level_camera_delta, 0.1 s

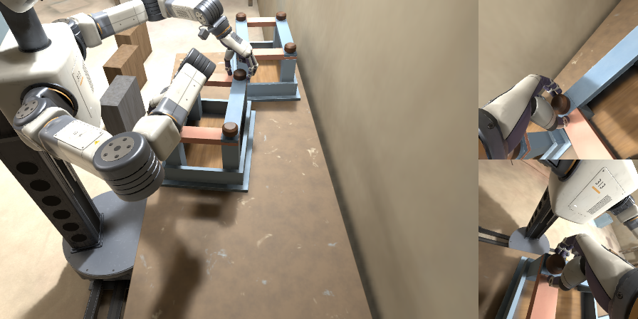R -210 604 702, 0 100 0, -95 0 30, 53, tips 15 13 124, 24 81 125, 6 81 125, -10 41 64, -22 40 58. L -4 605 974, -1 100 0, -96 -1 28, 53, tips 15 -13 124, 24 -81 126, 6 -81 126, -10 -41 63, -22 -40 57. Camera 821, -1 73 68, 100 1 0

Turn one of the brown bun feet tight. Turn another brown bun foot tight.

R500500500500451500501t500500500i500500500m500501500r500500500l500500500 L501499500500449500501t500500500i500500500m500500500r500500501l500500501
